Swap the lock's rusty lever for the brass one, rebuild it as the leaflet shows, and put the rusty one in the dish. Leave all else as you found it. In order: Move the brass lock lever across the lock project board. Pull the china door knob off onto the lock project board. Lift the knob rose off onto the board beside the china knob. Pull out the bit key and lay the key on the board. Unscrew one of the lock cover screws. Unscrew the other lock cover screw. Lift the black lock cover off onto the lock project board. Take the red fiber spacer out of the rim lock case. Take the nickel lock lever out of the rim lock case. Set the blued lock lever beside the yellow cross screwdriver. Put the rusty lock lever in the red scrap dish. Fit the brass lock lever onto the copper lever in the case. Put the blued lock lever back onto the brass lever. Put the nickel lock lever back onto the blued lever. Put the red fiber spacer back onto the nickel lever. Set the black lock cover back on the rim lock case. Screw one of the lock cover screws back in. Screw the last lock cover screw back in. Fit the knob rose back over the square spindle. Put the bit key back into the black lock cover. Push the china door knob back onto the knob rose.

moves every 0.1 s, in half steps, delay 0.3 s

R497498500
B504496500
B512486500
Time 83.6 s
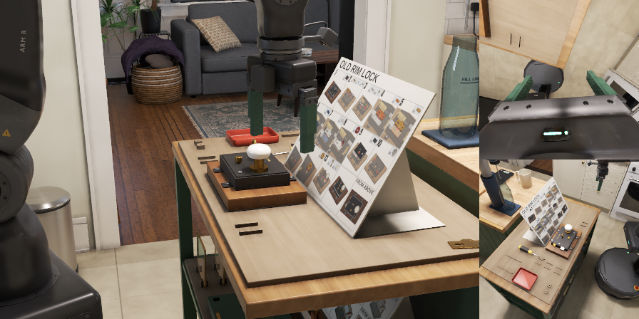C518 R514576493500600500560500420110e429480493

R503502500 B521476500
B526470500
B525472500
B517482500
hold
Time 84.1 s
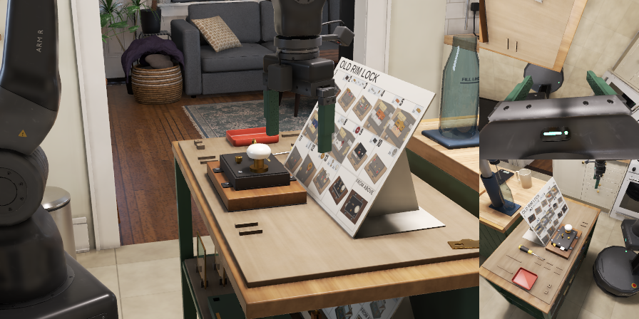C518 R526576491500600500560500420110e441480490

hold
hold
hold
hold
hold
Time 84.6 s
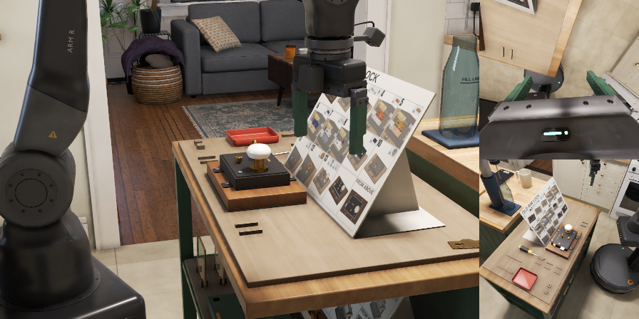C518 R531575490500600500560500420110e446480489

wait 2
R497506500e500508500
R497520500e500522500
R499536501e500536500
R499548501e503542500
R499552501e504542502
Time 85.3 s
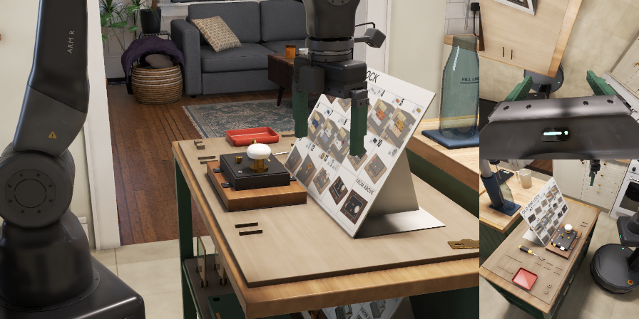C518 R532577489500600500560500420110e447483489

R499544499e503540500
R499538499e500540500
R497536500e499540499
R499534501e497540500
R499522501e494536500
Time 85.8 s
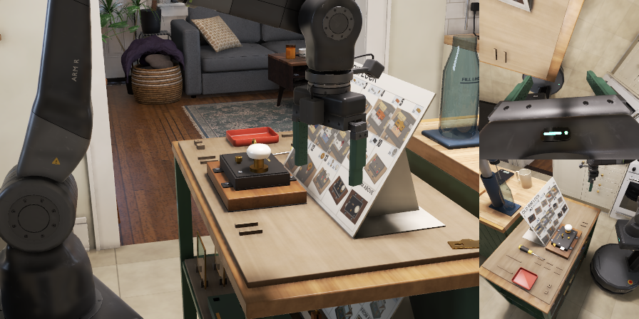C518 R532590489500600500560500420110e448494490

hold
hold
hold
hold
hold
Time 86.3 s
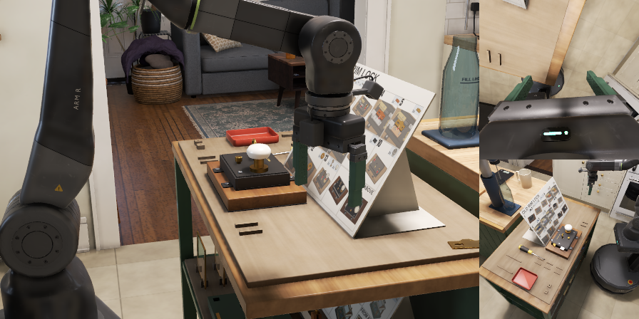C518 R532596490500600500560500420110e447501489

R518506508503488497468
R541512520505476493500
R568518531508462491500
R584522541512450489500
R592526544516444488500
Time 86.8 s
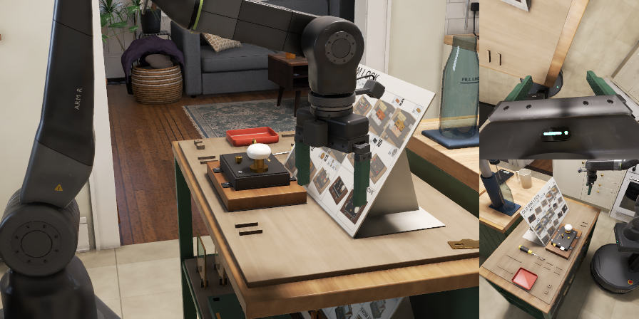C518 R536597491502600502566500425110e450502490

R595526544518442490500
R595526544519440491500
R592528544519442494500
R591530540514460495500
R591530540510476496500
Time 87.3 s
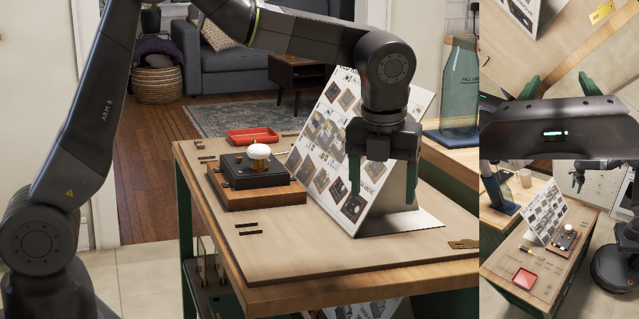C518 R562604503505598518595501469078e472511493

R591530540506484498500
R590532538506484498500
R584538535507484499500
R575542530507486499500
R547544520504492499500
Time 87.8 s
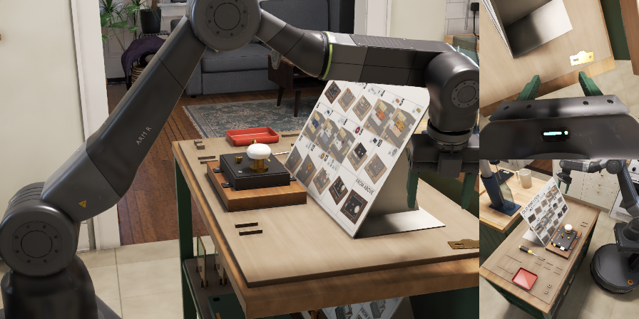C518 R587613514501596528600500495078e497531497

R518538511
R504520504
R499506501
hold
hold
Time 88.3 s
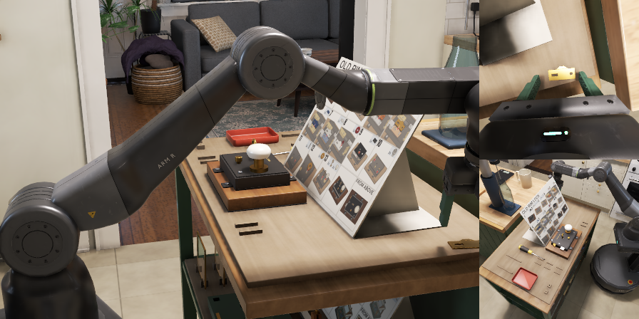C518 R599623518499595531600501502078e509545500

hold
hold
R497496500
R496496501
R496496501
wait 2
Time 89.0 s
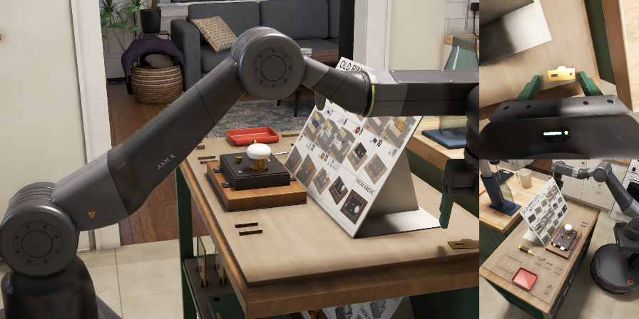C518 R599623518499595531600500502078e508545500

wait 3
R499512501499498499500
R503524503
R504532504500498500500
R503532503500498500500
R501524501
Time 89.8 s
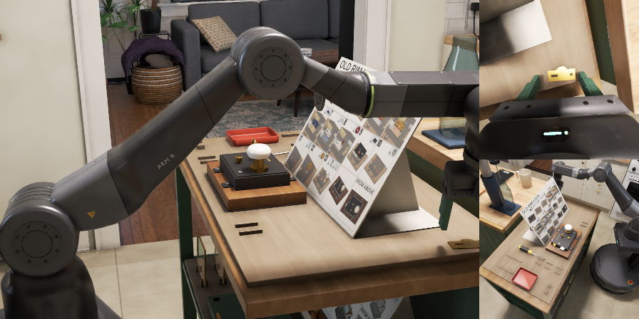C518 R599625519499595530600500503078e508545500

R499512501
R497508500
R497508500
R499506501
hold
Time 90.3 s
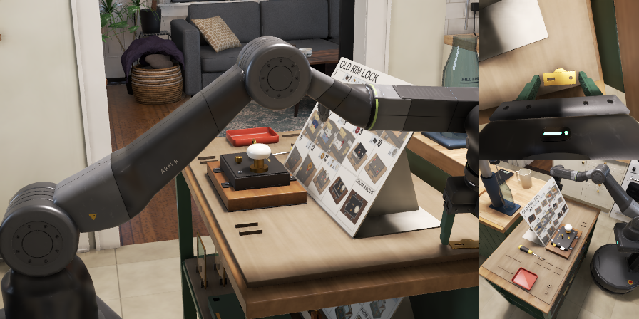C518 R600632519499595530600500504078e511549501

hold
R497500500500500500493
hold
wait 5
R499500501500500500493
hold
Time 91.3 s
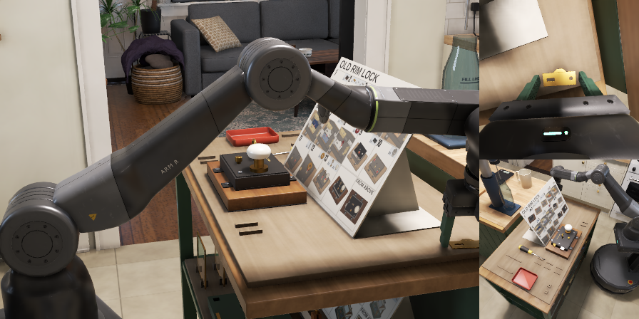C518 R600633519499595531600500504071e511549501

R496500501500500500493
hold
hold
R499500501
hold
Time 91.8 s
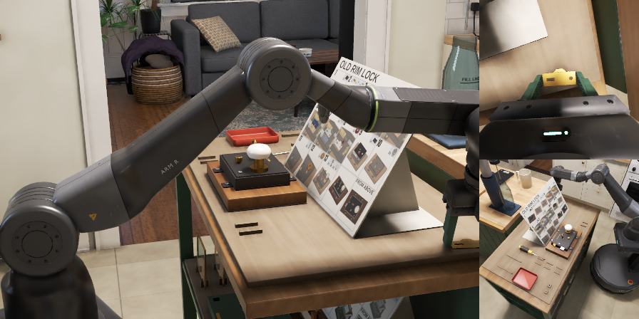C518 R600633519499595530600500504067e511549501

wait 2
R497486500
R493472498
R482452492
R464442484500502500500
R440444478500514500500
R419456475500528500500
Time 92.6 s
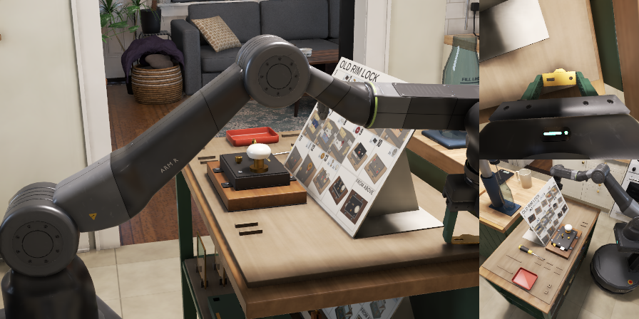C518 R599629519499595531600500504067e510548501

R408474477500536500500
R402488480499538501500
R402496485499540501500
R404498488500544500500
R410500492500554500500
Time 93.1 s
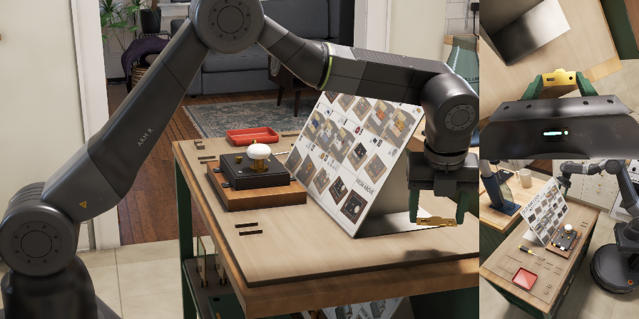C518 R578619512507595530598500478067e489523496

R417500493499564501500
R421502498499570501500
R421504501500570500500
R421508501500570500500
R428512500500568500500
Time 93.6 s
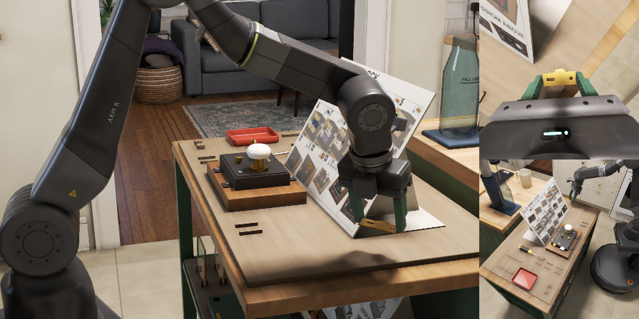C518 R554619511521595522572500430067e466508496

R442528501500554500500
R455542500500536500500
R475546498500520500500
R489540499
R497528500
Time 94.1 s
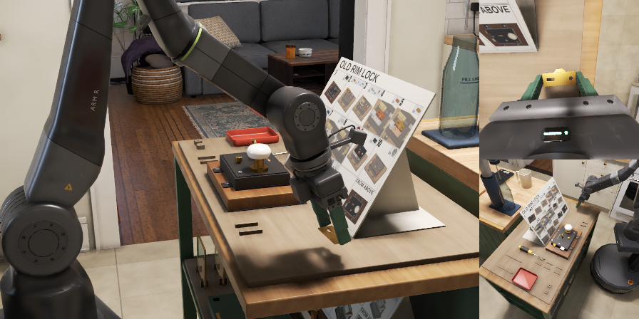C518 R537626511530595507526499403067e455504498

R497516500
R497508500
hold
hold
hold
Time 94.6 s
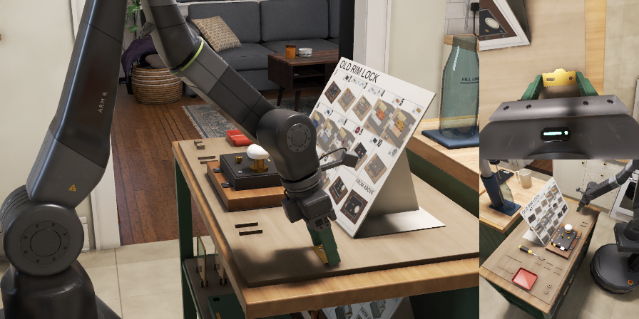C518 R535633511530595507523499403067e459506500

hold
hold
R500500497
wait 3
R499500501500500500511
hold
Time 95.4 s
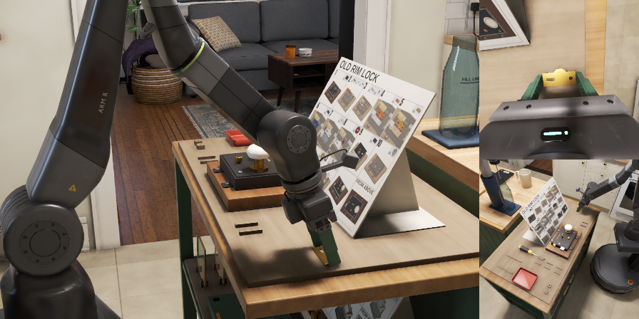C518 R536633511530595507523500403067e459506500

hold
hold
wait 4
R499482499
R497462497499504501500
R492440488498522504500
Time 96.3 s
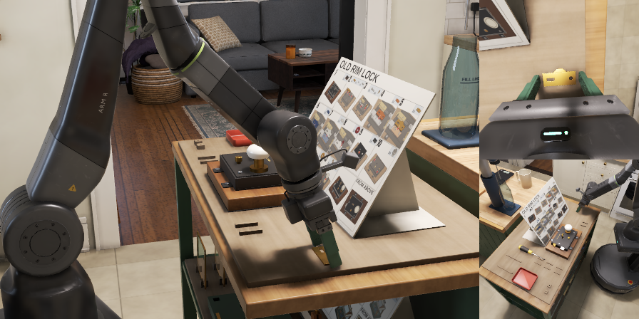C518 R535633511530595507523500403078e459506500

R489428478498542507500
R485428471501556510500
R484436466501564513496
R485448465502566514500
R485458468503568513500
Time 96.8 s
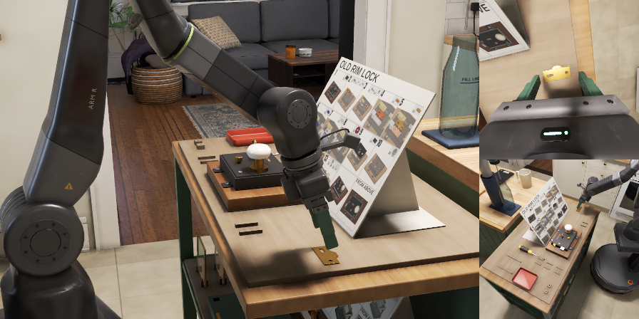C518 R534619508527596500501500400078e448502496

R485464468505568512500
R485466465506568510500
R485466465509566510500
R484466466511566509500
R485468468509566508500
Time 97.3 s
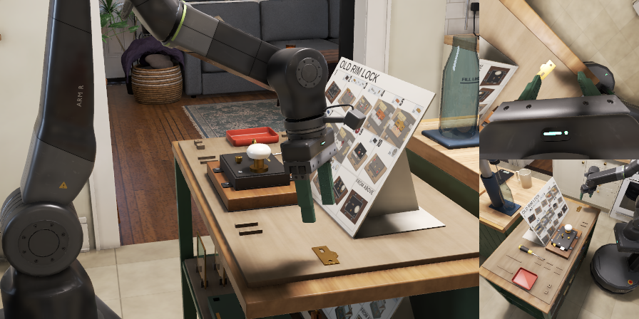C518 R530607498512599491441500419074e445500493

R486470469511562506500
R490474477508548503500
R493482483505532503500
R496492493501516501500
R499498499500504500500
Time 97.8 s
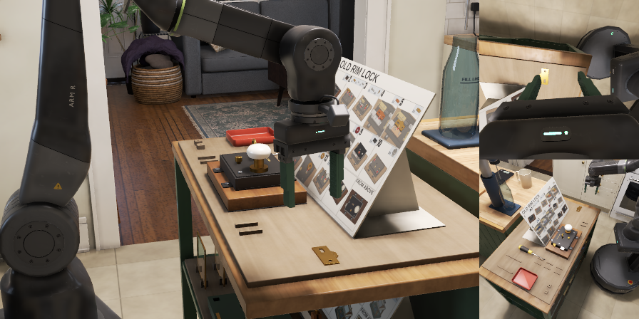C518 R526598489501600498405500467074e442499489

hold
hold
hold
B502505500
B506513500
B510522500
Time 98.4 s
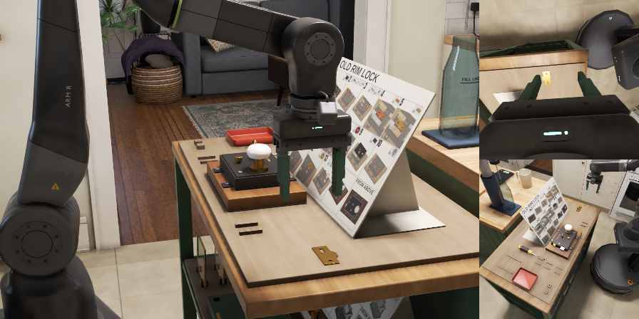C518 R526596488500600499403500477074e441499488

B514530501
B518538501
B522545501
B524550501
B526555501
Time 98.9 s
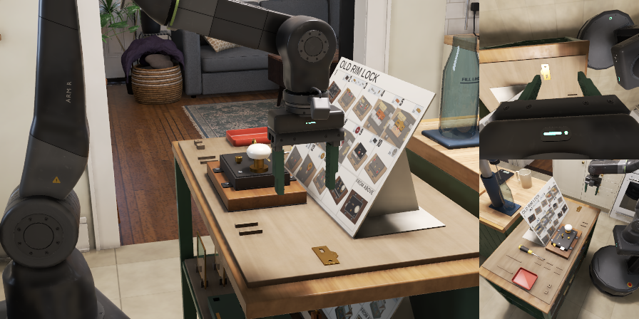C518 R523596500500600500403500477074e438499503

B528558501
B529560501
B529561501
B528561501
B527559502
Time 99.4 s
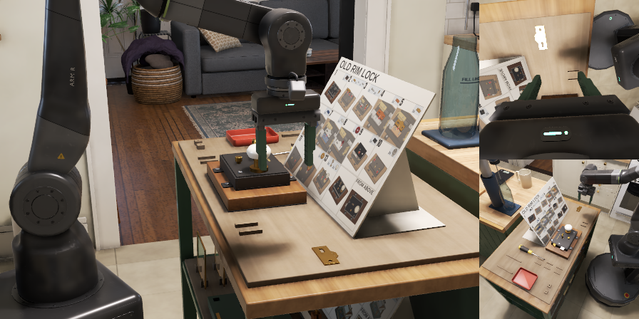C518 R517596532500600499403500477074e432499536

B526555502
B525551501
B522545500
B518538501
B514531501
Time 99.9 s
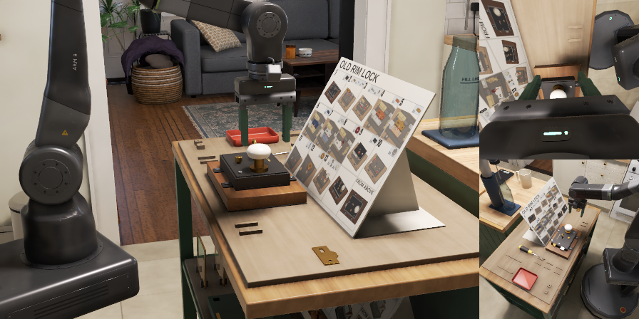C518 R510596568500600499403500476074e425499570

B510523500
B507513500
hold
hold
hold
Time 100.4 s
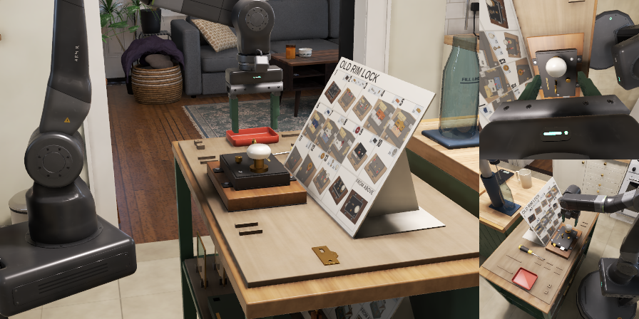C518 R505596587500600499403500476074e421499586

hold
hold
hold
hold
hold
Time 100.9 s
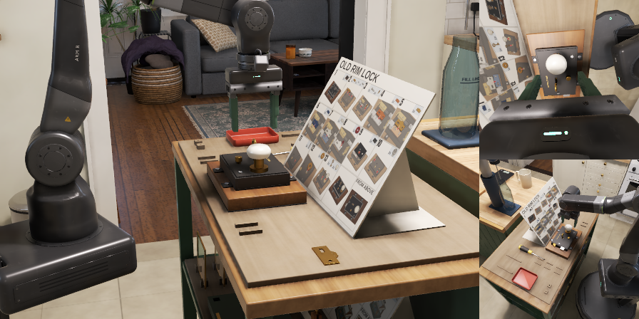C518 R506596587500600499403500476074e422499586

R505518493500502500500
R510538487500504500500
R508552488
R505552493
R502540496
R500524500
R497510500
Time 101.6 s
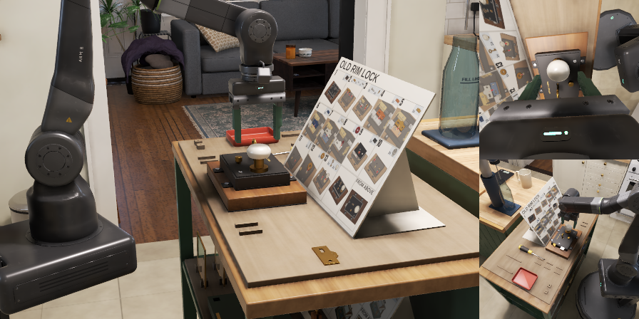C518 R507604585500600499403500478074e426500587

hold
hold
hold
R498500501500500500493
hold
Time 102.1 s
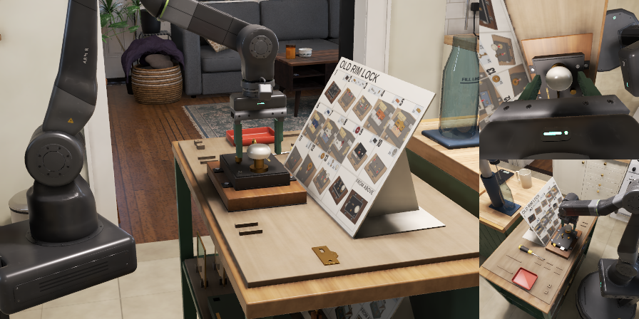C518 R508610585500600499403500478074e430501587

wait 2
R498498501500500500493
hold
R499498498500500500493
hold
R498500501502500499493
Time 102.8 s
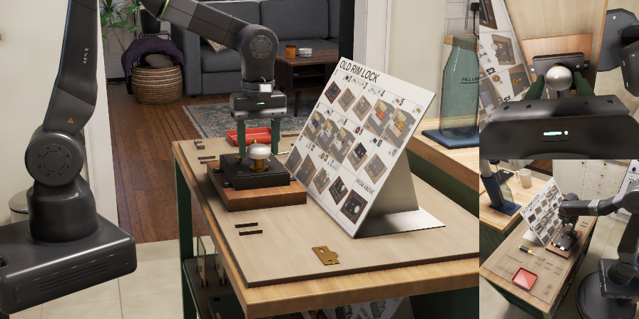C518 R508610585500600499403500478060e430501587

R498500501
hold
hold
R498492501500500500493
R498480501500500500504
R497466500
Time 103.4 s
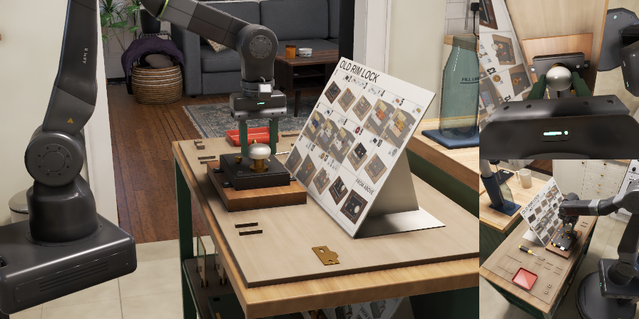C518 R508610585500600500403500478051e430501587

R500458494
R513460465
R525472431
R532486409
R534494402
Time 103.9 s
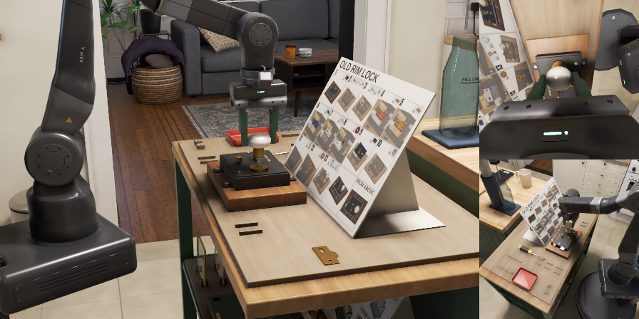C518 R509602582500600500403500478051e427500586

R534502402
R534514405
R529542420
R522568439
R511580467
